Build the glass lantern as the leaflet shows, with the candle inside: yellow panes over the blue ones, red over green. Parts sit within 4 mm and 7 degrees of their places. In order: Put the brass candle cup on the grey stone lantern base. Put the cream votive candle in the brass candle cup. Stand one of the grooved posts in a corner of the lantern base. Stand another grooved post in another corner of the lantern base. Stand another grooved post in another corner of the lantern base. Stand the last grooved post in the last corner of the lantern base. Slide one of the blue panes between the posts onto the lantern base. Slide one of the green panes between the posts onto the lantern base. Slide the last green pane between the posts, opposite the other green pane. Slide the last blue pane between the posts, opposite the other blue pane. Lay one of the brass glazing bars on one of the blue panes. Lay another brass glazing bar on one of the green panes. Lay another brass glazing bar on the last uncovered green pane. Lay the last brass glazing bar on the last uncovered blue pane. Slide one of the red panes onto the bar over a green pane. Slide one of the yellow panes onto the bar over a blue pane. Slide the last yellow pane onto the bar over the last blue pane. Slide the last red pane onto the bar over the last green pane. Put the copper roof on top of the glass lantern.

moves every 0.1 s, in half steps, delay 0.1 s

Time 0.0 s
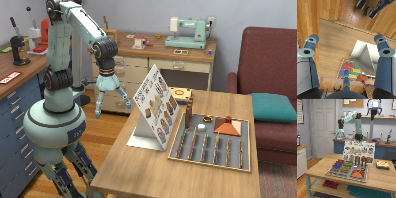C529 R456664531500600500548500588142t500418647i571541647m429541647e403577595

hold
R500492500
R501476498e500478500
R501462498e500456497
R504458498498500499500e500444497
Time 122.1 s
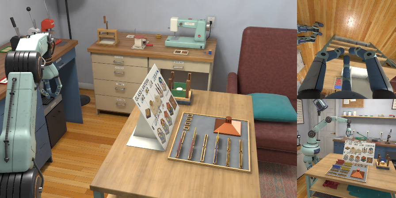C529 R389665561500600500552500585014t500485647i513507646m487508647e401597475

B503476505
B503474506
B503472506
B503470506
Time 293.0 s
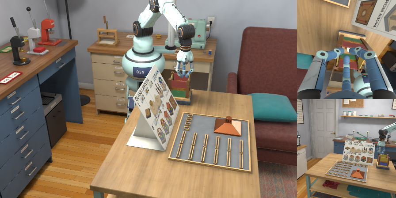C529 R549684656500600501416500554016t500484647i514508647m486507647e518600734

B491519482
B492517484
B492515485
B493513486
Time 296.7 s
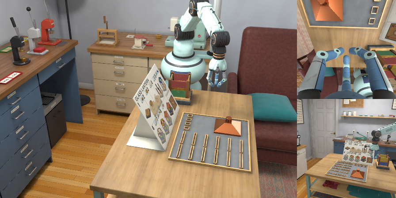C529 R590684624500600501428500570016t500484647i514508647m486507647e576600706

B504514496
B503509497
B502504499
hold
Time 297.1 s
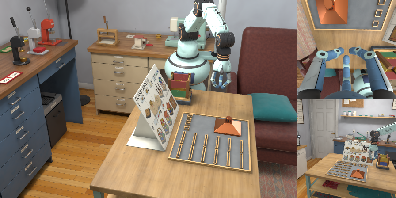C529 R593684621500600501429500571016t500484647i514508647m486507647e579600703

hold
hold
hold
hold
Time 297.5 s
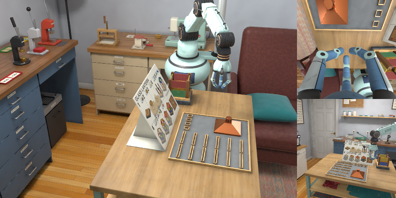C529 R593684621500600501429500570016t500484647i514508647m486507647e579600703

hold
Rt500499500i501500500m499501500
R502506491497500500500t500487500i511506500m489507500
R504512480496500502500
R507524462490500502500
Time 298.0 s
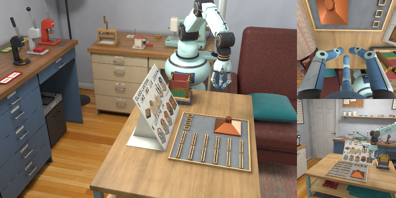C529 R593685619500600499429501570026t500478647i518510647m482510647e579602702

R513536443486500504500
R515548425482502506500
R519556413478502505500
R521556411477500507500
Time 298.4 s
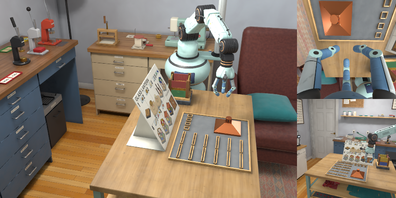C529 R596693606497599489430505571041t500471647i524514647m475514647e583614695

R518552417477500507500
R513542436482500503500
R508534455487500503500
R505522475492500501500
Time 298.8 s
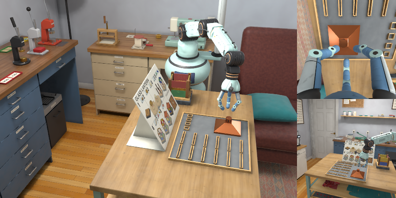C529 R599703590493597476429512570041t500471647i525514647m475514647e586631688

R503512490
R501502498497500500500
R500502500
hold
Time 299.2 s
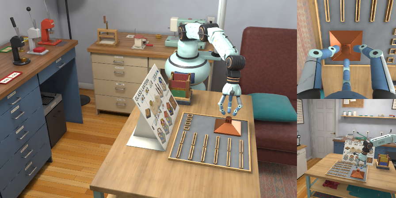C529 R599705588493596473429514569041t500471647i525514647m475514647e587632688

hold
hold
R501510498503500500500
R503522500
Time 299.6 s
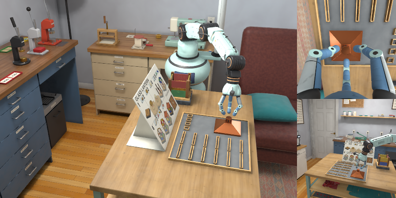C529 R600706587493596474429513569041t500471647i525514647m475514647e587633688

R501532498503500500500
R501532498
R500530500
R500524500
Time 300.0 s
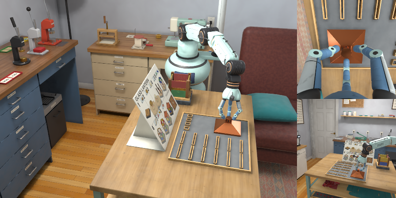C529 R600713587493597475429513570041t500471647i525514647m475514647e587638687

R500514500
hold
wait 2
Rt500505500i496498500m505497500
hold
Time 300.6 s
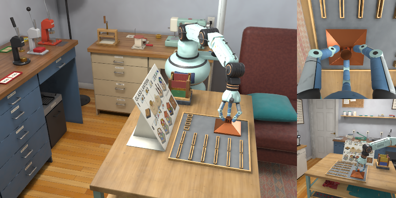C529 R600714587493597475429513570040t500472647i524514647m476514647e587639687

Rt500505500i496497500m505497500
Rt500505500i496497500m506497500
Rt500505500i496497500m506497499
Rt500501500i495498500m501499499
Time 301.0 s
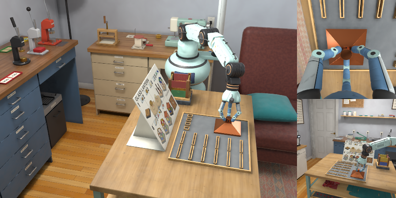C529 R600714587493597475429513570028t500478647i520511647m481511648e587639687

Rt500504498i495498498m506496497
Rt500512494i485492492m516490491
Rt500517492i481489489m521487488
Rm520488489
R500494500
R500484500
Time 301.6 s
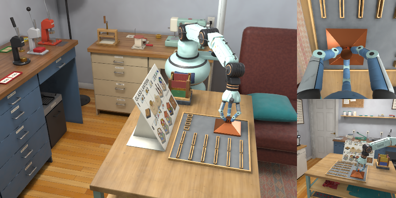C529 R600714587493597475429513570025t500479646i518510646m483510646e587639687

R499470502
R500454503
R498442512t500516493i481488489m520488489
R495440525501500498500t500518492i479487487m522486487
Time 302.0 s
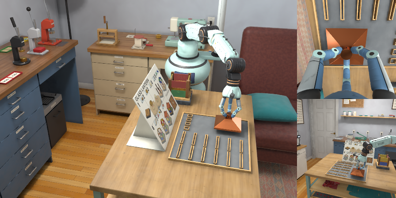C529 R600705588493597475429513570025t500479646i518510646m483510646e587632688

R486442546503500500500t500520490i476485485m525485485
R479450570506498499500t500521489i475485483m526484483
R474454592506498499500
R471452605507498498500
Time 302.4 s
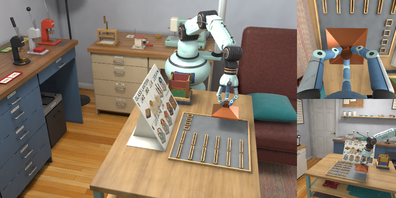C529 R596695602494597477429512569024t500479646i517510646m483510646e583609698

R469448614508498499500
R469450611508498499500
R468450613508498499500
R468450613508498499500
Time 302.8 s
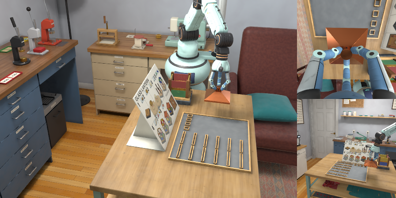C529 R589684627495598481428510568024t500479646i517510646m483510646e577586716

R472450608508498499500
R472454601508498499500i476484484
R476462584508498499500
R482472560
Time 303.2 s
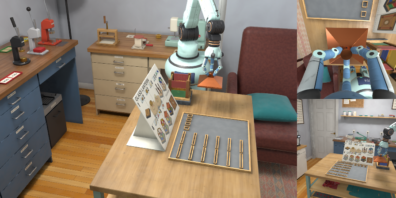C529 R583674649496599485426507567024t500479646i517510646m483510646e573574734

R489480540506498499500
R495488522
R498496509
hold
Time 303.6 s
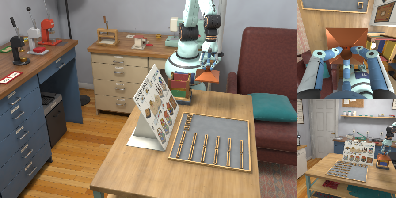C529 R582672655497599487426506567024t500479646i517510646m483510646e571572739

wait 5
R500498500
hold
hold
hold
R491500505
R479500514
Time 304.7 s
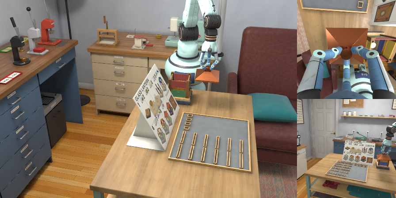C529 R582672655497599488426506567024t500479646i517510646m483510646e571572740

R459502526497500500500
R439502538494500501500
R417502551493500499500i477484484m525484484
R402504560493500499500
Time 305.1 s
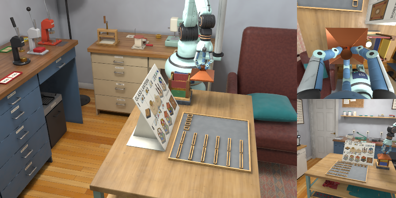C529 R571672661497599485426508567024t500479646i517510646m483510646e568568748

R402504560494500501500
R412504555496500502500
R431504544497500500500
R451506532497500500500
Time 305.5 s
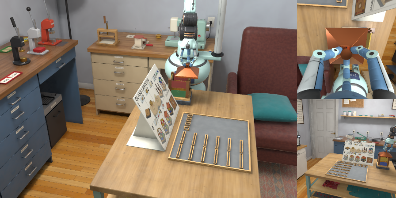C529 R551674673498598480426511566024t500479646i517510646m483510646e565566759

R471506517
R488506506
hold
hold
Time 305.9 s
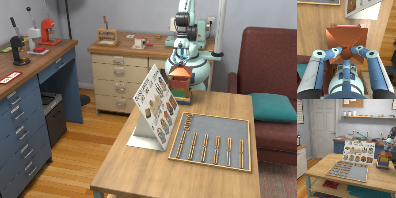C529 R546675677498598479426512566024t500479646i517510646m483510646e565566760

hold
hold
hold
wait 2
R499502494
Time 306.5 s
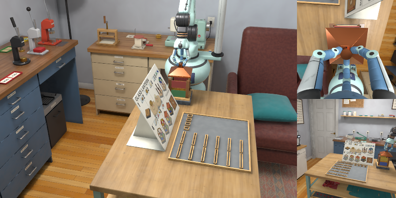C529 R546675676498598480426512566024t500479646i517510646m483510646e565566759

R497506487
R495508481
R495508478
R497506485
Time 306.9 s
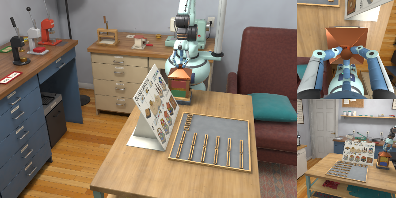C529 R545677673498598480426512566024t500479646i517510646m483510646e564567755

R498502493i477483484m524483484
hold
hold
hold
R500502500500502500500
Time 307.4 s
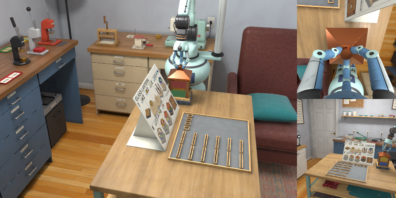C529 R545677672498598480426512566024t500479646i518509646m483510646e564567754

R500506500
R500510500
R500510500
R500508500
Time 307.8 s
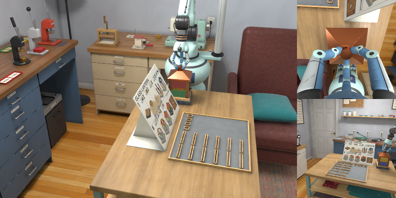C529 R545679672497598480426512567024t500479646i518509646m483510646e563567753

R500506500
hold
hold
R502500501
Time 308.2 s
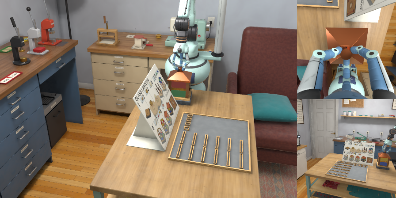C529 R545680672497598480426512567024t500479646i518509646m483510646e563567753

hold
R500500500
hold
Rt500511495i488491493m513491493
Rt500501500i499500500m501500500
Rt500498500i502501500m498501500
Rt500496500i503502500m496502500
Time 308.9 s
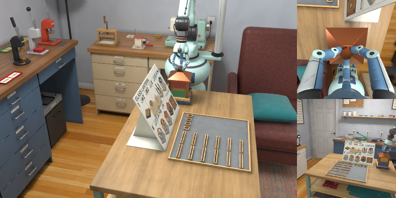C529 R545680672497598480426512567027t500477647i519510646m482511647e563567753

Rt500495500i504502500m494503500
Rt500495500i505503500m494503500
Rt500498500i503502500m496502500
Rm499501500
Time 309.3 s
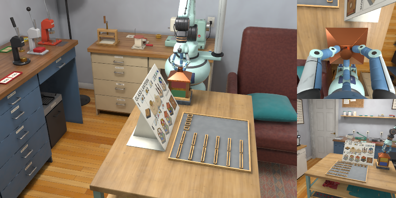C529 R545680672497598480426512567039t500472647i524513646m476514647e563567753

hold
hold
R500490500t500488500i511507501m489506500
R500476500t500479500i518511501m481511500
R502456504m483510500
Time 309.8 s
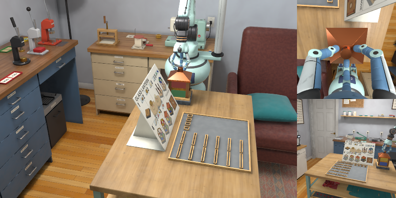C529 R545677672497598480426512567057t500463647i531518647m469518647e564567754

R504440511
R505428522i505503499
R506422531
R506432528
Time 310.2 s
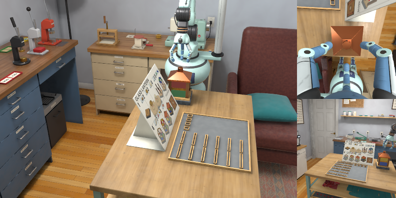C529 R546663676497598479426512566080t500452647i542524647m458524647e566565766

R505450522
R503472513
R502486504
hold
